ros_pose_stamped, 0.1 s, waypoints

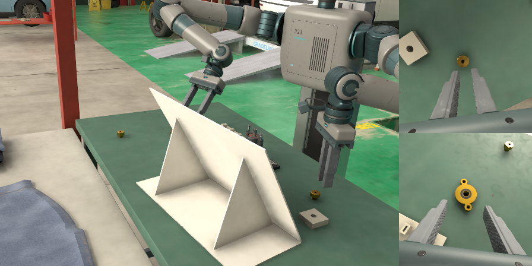R 570 -200 52, 64 0 -77, 0 -100 0, 66. L 635 365 57, 0 0 -100, -66 -75 0, 22. Camera 1553 751 564, -68 -62 -39, -69 73 5
right_pose: {position: {x: 0.5703, y: -0.2000, z: 0.0523}, orientation: {x: 0.940, y: -0.001, z: 0.342, w: 0.000}}
right_gripper: {position: 0.0663}
left_pose: {position: {x: 0.6347, y: 0.3654, z: 0.0574}, orientation: {x: 0.935, y: -0.354, z: -0.001, w: 0.001}}
left_gripper: {position: 0.0223}

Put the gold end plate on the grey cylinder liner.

right_pose: {position: {x: 0.5734, y: -0.1999, z: 0.0514}, orientation: {x: 0.939, y: -0.002, z: 0.343, w: 0.001}}
right_gripper: {position: 0.0684}
left_pose: {position: {x: 0.6347, y: 0.3660, z: 0.0572}, orientation: {x: 0.935, y: -0.355, z: 0.003, w: 0.002}}
